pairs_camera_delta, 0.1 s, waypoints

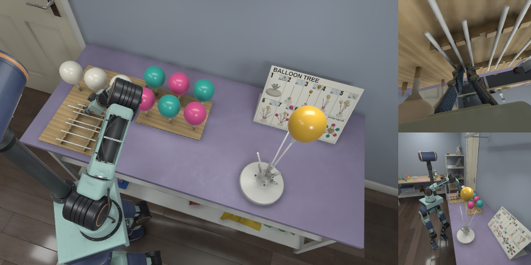R -553 -112 1392, -67 17 72, -30 83 -48, 11. Base. Camera 1225, 5 -49 -87

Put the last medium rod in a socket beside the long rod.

position x=+0 y=-1 z=+0 rotation rx=+0.0 ry=-0.4 rz=-0.3 grip=-11
